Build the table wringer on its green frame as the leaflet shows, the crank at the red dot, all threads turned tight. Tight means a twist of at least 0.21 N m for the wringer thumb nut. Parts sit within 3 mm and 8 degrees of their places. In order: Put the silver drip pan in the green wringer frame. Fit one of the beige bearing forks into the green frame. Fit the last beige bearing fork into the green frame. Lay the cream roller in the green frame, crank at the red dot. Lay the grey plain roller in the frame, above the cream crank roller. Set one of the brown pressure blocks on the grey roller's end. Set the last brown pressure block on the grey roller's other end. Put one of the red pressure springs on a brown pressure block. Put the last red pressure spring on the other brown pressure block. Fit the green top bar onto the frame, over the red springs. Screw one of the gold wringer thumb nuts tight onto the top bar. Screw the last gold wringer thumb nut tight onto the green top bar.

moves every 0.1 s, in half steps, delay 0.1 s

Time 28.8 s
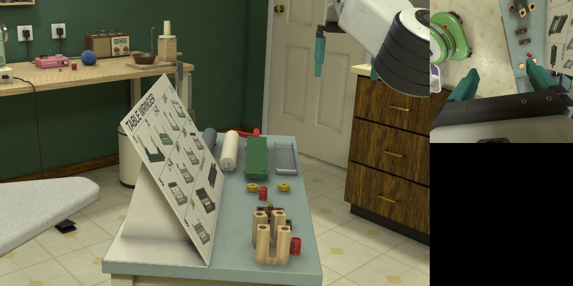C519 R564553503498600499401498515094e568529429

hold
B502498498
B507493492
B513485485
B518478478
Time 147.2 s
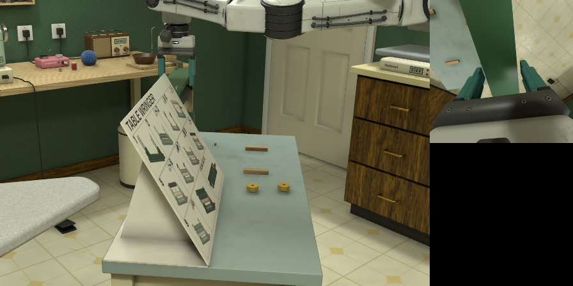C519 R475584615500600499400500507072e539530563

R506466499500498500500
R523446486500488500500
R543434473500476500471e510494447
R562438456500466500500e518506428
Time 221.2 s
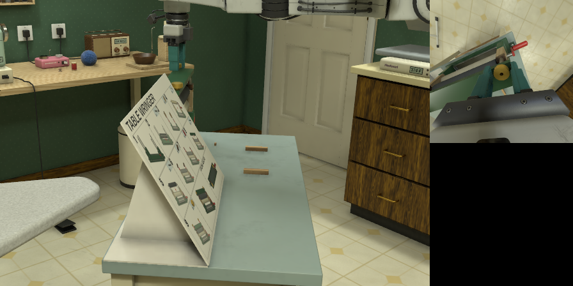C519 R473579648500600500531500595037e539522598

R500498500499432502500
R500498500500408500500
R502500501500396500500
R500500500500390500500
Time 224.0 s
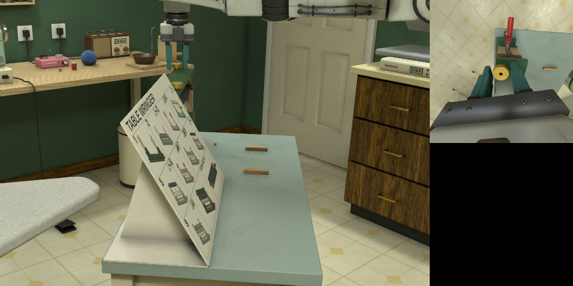C519 R473579648500600500595500532037e540524599

R501500498499482502500
hold
R500498500500500500463
hold
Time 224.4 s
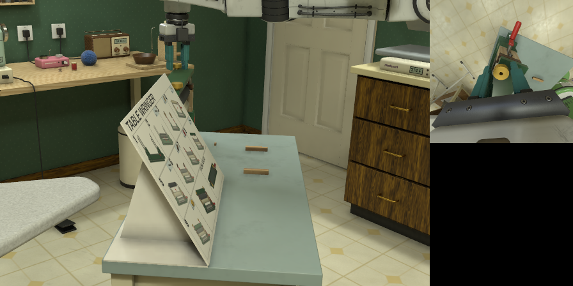C519 R473579647500600499589501546037e539524598

R502498501
hold
hold
hold
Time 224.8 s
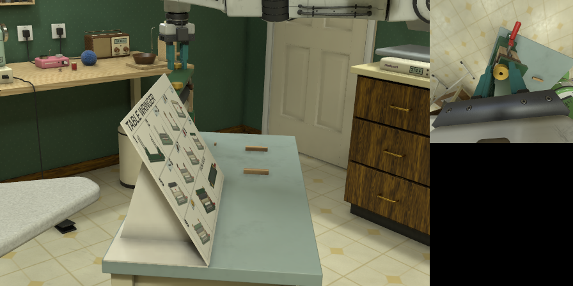C519 R473579648500600499589500545026e539524598

R500500500500506500500
R500500500500534500500
R500500500500566500500
R500500500500590500500
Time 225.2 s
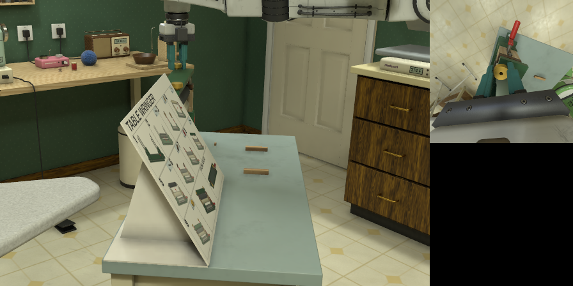C519 R473579648500600499595500530025e539524598

R500500500500604500500
R500500500500610500500e498492503
R502500501498610499500
R502500501498610499500
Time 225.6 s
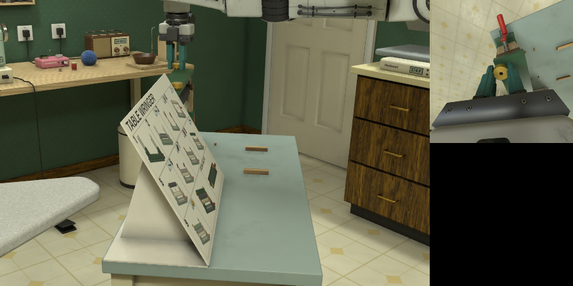C519 R473579648499600500594500465025e539523598

R502500501498610499500
R503500499498610499500
R503500499498612499500
R503500499498612499500
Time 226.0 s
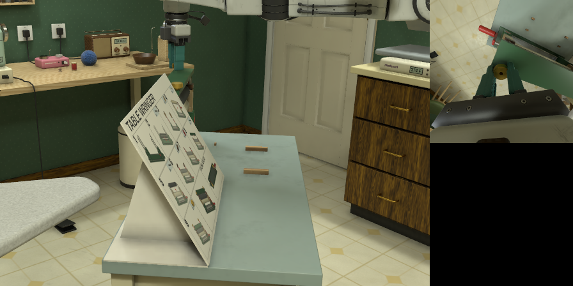C519 R473579648499600500539500408025e539523598

R503500499498610499500
R503500499498610499500
R504500498498610499500
R504500498497610501500e497492501
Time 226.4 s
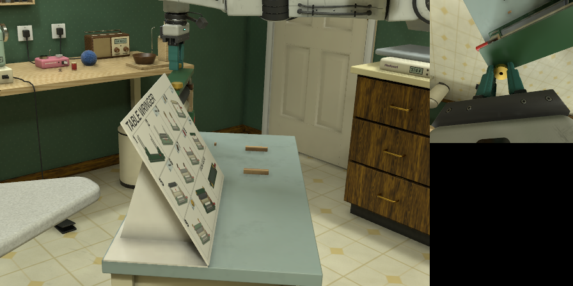C519 R473579648500600500459500409025e540523599

R504500498497610501500
R504500498497610501500
R502500497497612501500
R502500497497612501500
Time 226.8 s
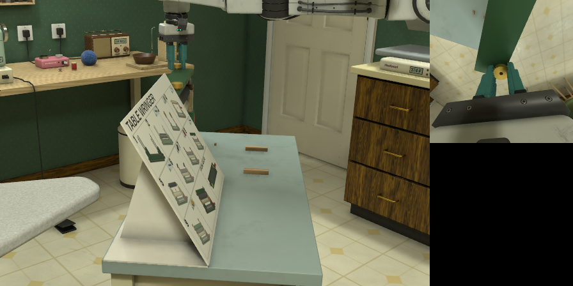C519 R473579648500600500406500467025e540522599

R502500497497610501500
R502500497497610501500
R502500497498610499500
R500500496498610499500
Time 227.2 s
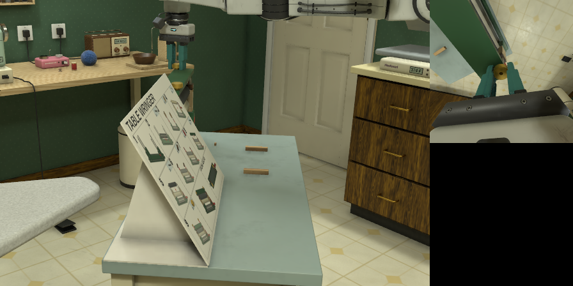C519 R473579648500600500411500546025e540523599

R500500496500610500500
R500500496500610500500
R499500497498608499500e500492500
R499500497498598499500
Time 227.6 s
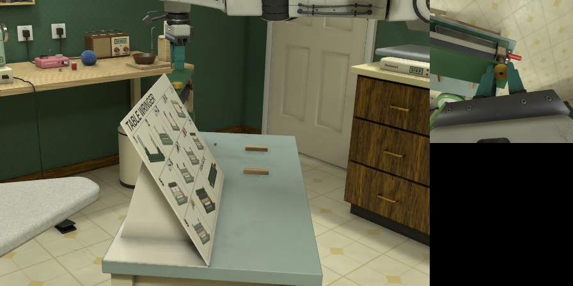C519 R474579648500600500473500596025e539523598

R499500497500582500512
R499500497499550502500
hold
hold
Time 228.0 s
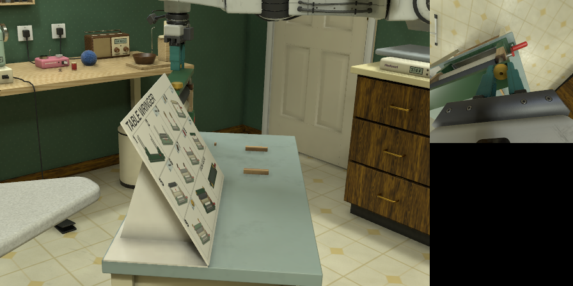C519 R474579648500600500531500595025e539523597

hold
hold
hold
R501500503
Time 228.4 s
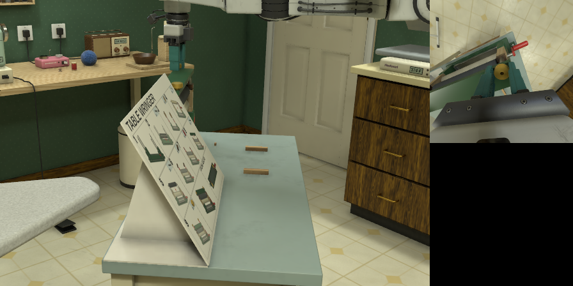C519 R473579647500600500531500595035e539523597

hold
hold
hold
R502500501500468500500
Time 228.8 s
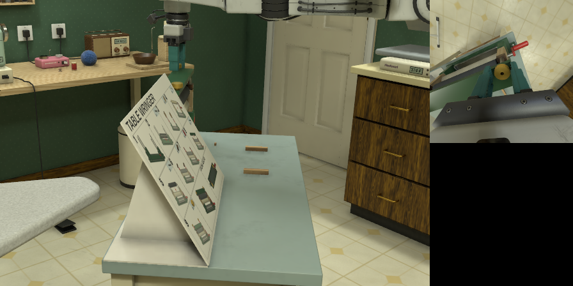C519 R473579648499600499531501595037e539523598

R502500501500432500500
R499500502500408500500
R499500502500396500500
R500500500500390500500
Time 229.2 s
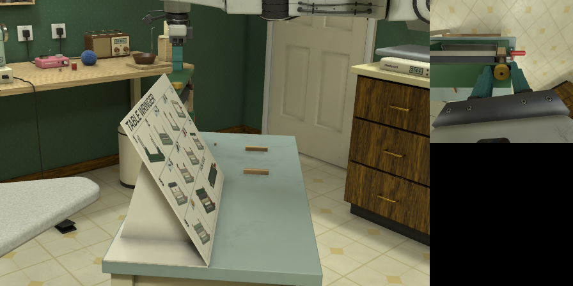C519 R474579648500600499480501598037e539523598

R500500500500388500500
R500500500499388502500e499496497
R500500500499388502500
R497500498500388500500
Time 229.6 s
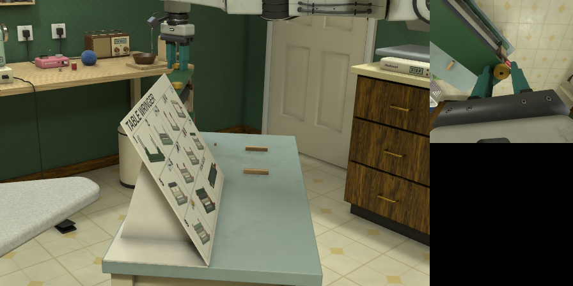C519 R474579648500600499415500552037e540523599

R500500500502388501500
R500500500502388501500
R498500499500388500500
R499500502500388500500
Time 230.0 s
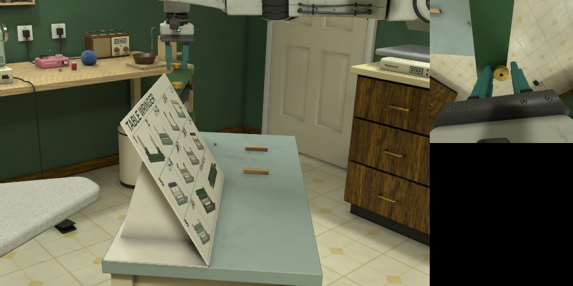C519 R473579648500600500404500472037e539523598

R502500501499390502500
R501500498500390500500e498494496
R500500500500388500500
R498500499500388500500
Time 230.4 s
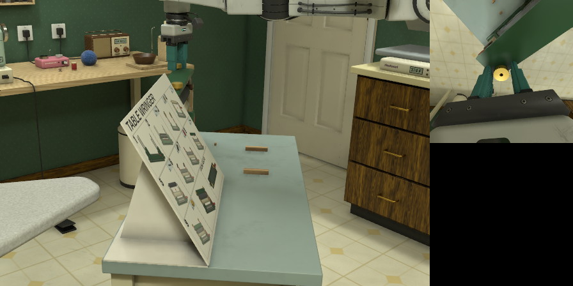C519 R473579648500600499454500411037e540523599

R500500500500388500500
R499500497499388502500
R501500498499388502500
R499500497502388501500
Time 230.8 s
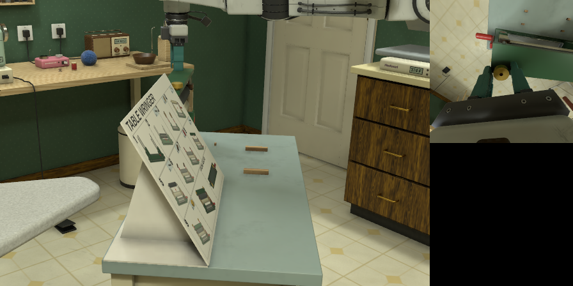C519 R473579648500600499534499406037e540523599

R499500497502392501500
R500500500500402500500
R502500501500418500500
R502500501500450500500
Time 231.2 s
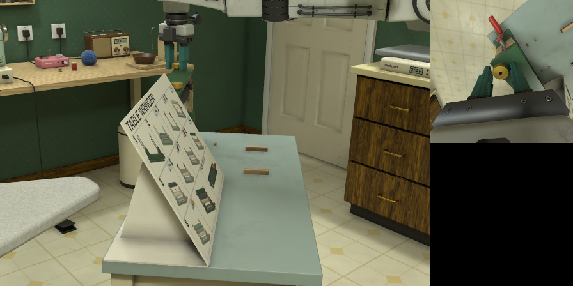C519 R473579647500600500589500455037e539524598

R502500501500482500463
hold
hold
hold
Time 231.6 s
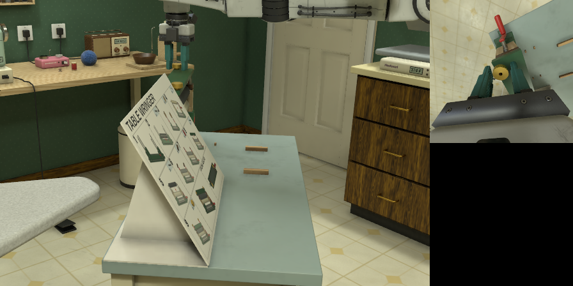C519 R473579648500600500595500469037e540524599

hold
hold
hold
hold
R501500498499506502500
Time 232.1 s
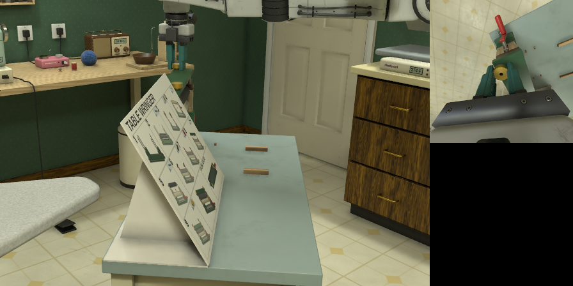C519 R473579648500600500595500469025e540524599

R501500498499534502500
R501500498500566500500e498494499
R501500498498590499500
R501500498498602499500
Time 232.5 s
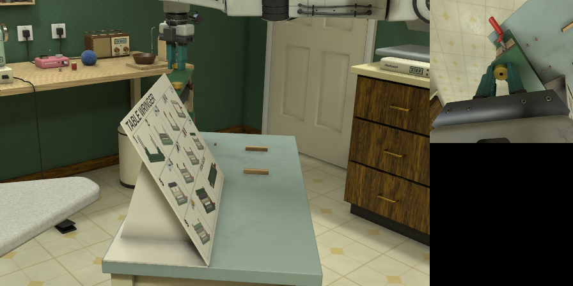C519 R473579648500600500574500433025e540523599

R501500498498606499500
R501500498498608499500
R501500498500608500500
R501500498499608502500
